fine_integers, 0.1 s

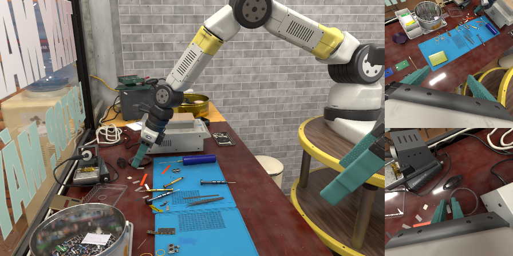R 781 -238 771, 45 -10 -89, -21 -98 0, 17. L 434 326 996, 35 -35 -87, -71 -71 0, 110. Camera 717 689 1221, -13 -93 -34, -99 14 -1
78056,-23756,77095,29886,-3103,7218,1745,43368,32610,99585,26416,-10931,7060,11000

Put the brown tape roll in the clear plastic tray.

78038,-23804,76916,29883,-3107,7232,1245,43375,32602,99590,26410,-10927,7060,11000
